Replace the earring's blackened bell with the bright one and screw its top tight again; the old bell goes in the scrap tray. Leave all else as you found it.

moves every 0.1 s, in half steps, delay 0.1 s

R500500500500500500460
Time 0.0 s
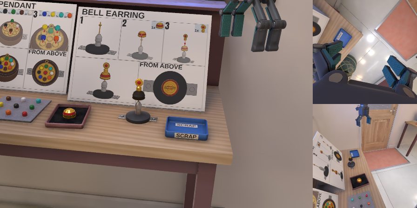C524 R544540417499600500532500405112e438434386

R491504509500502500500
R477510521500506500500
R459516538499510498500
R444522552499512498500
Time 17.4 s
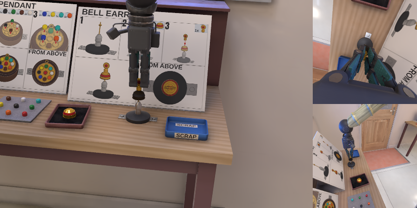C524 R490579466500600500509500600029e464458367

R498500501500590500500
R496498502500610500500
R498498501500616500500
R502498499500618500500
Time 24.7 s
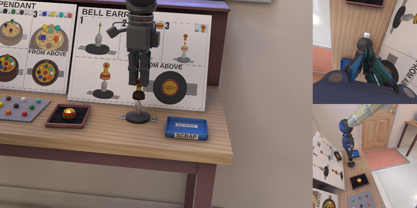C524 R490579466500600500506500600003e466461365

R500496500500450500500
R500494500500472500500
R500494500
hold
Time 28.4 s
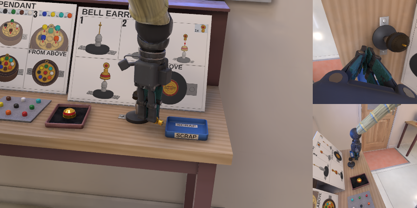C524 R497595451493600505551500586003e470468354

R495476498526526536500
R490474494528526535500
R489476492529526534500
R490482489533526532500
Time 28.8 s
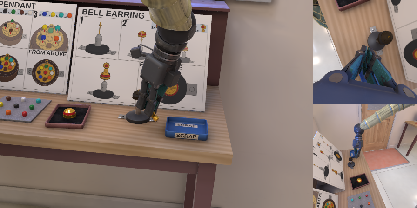C524 R496590450471592526566500575003e473480334

R488484486534526530500
R485486485534524530500
R484486486535524529500
R484490483536526526500
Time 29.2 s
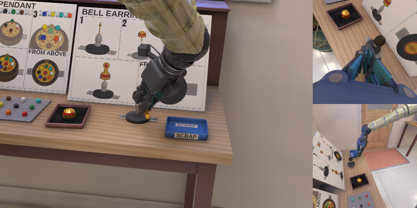C524 R493586447459575553579500561003e472496313

R486490482537526523500
R484494483541526522500
R486498482541526522500
R486504482542526519500
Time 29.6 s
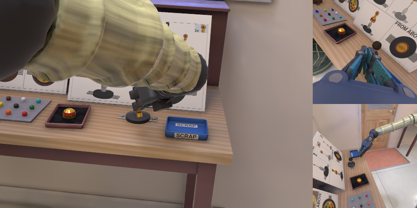C524 R490584443461549578589500545003e466515293

R490512485542526516500e462600432
R493520490541526513500e469588449
R496526493535522511500e477576465
R498532496522514507500e491546487
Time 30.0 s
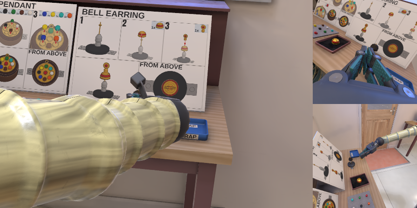C524 R488587440473521594596500528003e460533282

R497542499
R500534500
R498524501
R498512501
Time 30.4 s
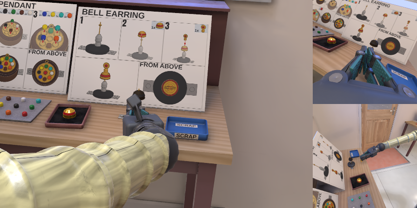C524 R488594440477514596597500524003e460538282

hold
hold
hold
hold
R500504500
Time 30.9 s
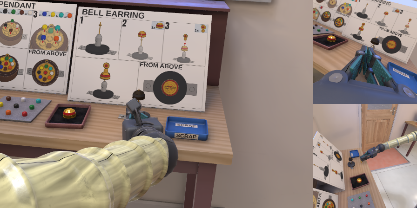C524 R488595440477514596597500524003e460538282

R500508500
R498508501
R499506503
R498506501
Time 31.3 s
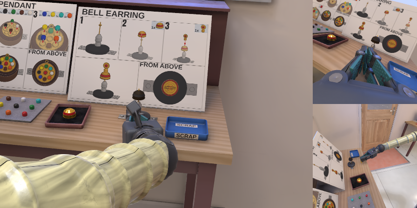C524 R488597440477514596597500524003e460539283

R500504500
R500502500
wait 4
R500500500
hold
hold
hold
R500500500500500500530
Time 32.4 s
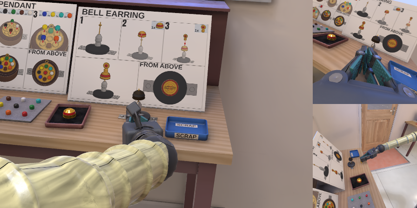C524 R488597440477514596597500524003e460540283

hold
hold
hold
hold
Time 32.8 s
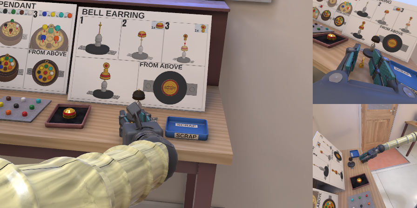C524 R488597440477514596597500524036e460540283

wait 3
R498478501
R498456501497500499500
R498454501485500497500e495454496
R498464501472500494500e498432501
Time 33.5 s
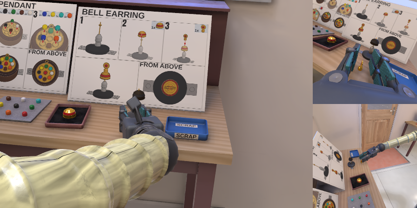C524 R488592440477516596597500523036e459534282

R501468502466500491500e501416506
R499468503466500491500e505404518
R499474503466500491500e506398529
R502474504464500492500e504394534
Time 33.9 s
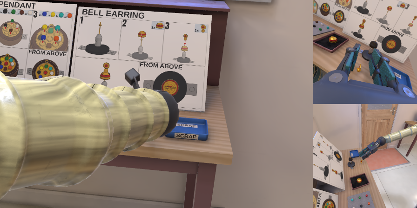C524 R488585440479540589597500523036e460515285

R501470506461500491500e505384549
R499470512459500490514e505374565
R500472518456500489500e504370581
R501474524451500489500e501360606
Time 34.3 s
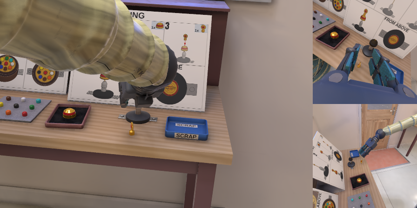C524 R488579441483564575597500523041e461490297

R503478528449500488500e501366622
R502482533449500488500e500382629
R502490535451500489500
R502494535454500490500
